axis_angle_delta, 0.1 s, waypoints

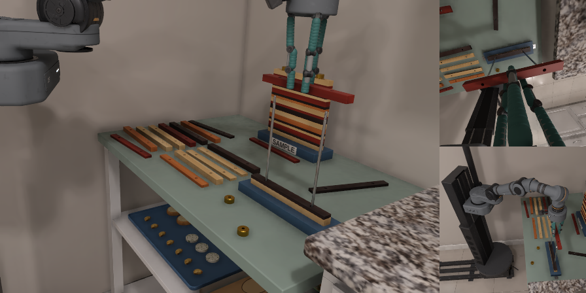R 678 -175 299, 0 0 -100, 78 -62 0, 32. Base. Camera 312 -924 442, 24 91 -34, 97 -23 5

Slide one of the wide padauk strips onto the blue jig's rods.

position: 0.0 -0.2 -0.4; rotation: 0.89 0.46 0.06 0.3; gripper: 2.3
base: 0.0 0.0 0.0
